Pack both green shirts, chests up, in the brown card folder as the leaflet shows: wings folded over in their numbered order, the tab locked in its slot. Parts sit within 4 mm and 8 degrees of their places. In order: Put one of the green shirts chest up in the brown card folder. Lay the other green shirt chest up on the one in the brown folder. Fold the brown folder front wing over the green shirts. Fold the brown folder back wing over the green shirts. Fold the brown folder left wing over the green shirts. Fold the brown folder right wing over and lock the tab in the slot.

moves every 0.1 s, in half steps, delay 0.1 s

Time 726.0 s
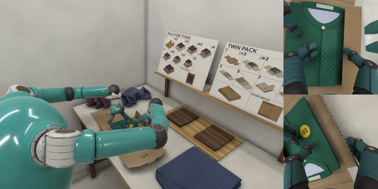C527 R502679481472590533596527508085t500449646i512549647m488554646e512619388 L465677478515588454415488449070t500544644i512457646m488457646e381635510

R493494494m500488501
R491488495m500487500
R491486495m500486500 Lm500494500
R489486495
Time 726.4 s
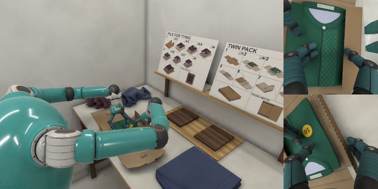C527 R501677480472590532596527507085t500449646i512549647m488554647e512618388 L465677478515588454415487449069t500544644i512457646m488458645e381635510

R487484494m500486500e504484495
R490488497m500486500 Lm500492501
Rm500486500 Lt500498501m500491501
Rm500487500 Lm500490501
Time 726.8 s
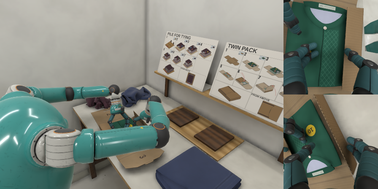C527 R500674479472590533596527507084t500449646i512549647m488550647e513616386 L465677478515588454415487449069t500544644i512457646m488460645e381635510

Lm500490501
Lt500498500m500489501
Ri500499500m500489500
R504504501502496501500t500503500i500497500m500494500
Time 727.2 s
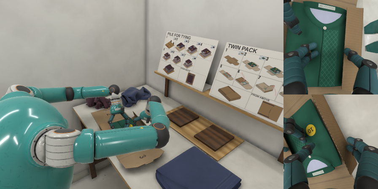C527 R500674479472590532596527507083t500449646i512549647m488550647e513616386 L465677478514588454415487449068t500544644i512457646m488459645e381635510

R517508499509486498500t500514499i500489500m500488500 Lm500488502
R527508499511478497500t500522498i500483499m500483499 L498514499499500504500
R533508501511474497500t500529495i500478498m500477498 L498514499498500506500
R532508503509472496500t500515498i500488499m500486499 L496518499496500507500t500499500m500489501
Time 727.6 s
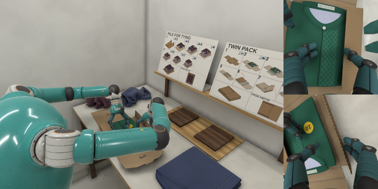C527 R504675479470589535595525520057t500465645i512538646m488540647e513617385 L465677477514588454415487449069t500543644i512457646m488457645e382634510

R532508503510472495500t500511497i500491499m500487498 L496520499496500507500
R530508504510472493500t500498501i500500501m500497500 L496520499496500507500
R529512506510472493500t500503499i500497499m500495499 L496520499
R521514506507478496500t500503498i500496496m500496497
